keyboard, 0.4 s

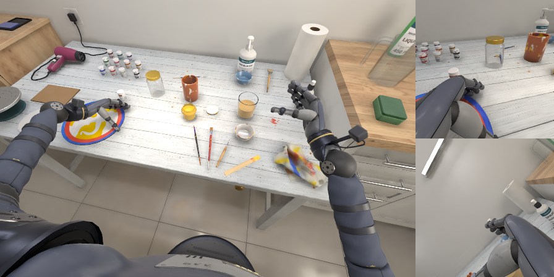R 223 346 399, -79 -7 61, 61 -12 78, 96, tips 15 -12 123, 21 106 124, 4 106 125, -13 107 122, -28 104 102. L -363 560 519, 59 80 3, -12 12 -99, 96, tips 15 13 123, 21 -106 124, 4 -106 125, -13 -107 122, -27 -103 103. Camera 578, 0 81 59, 100 0 0

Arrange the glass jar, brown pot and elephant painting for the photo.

L> a1 f1 thumb -1 0 0
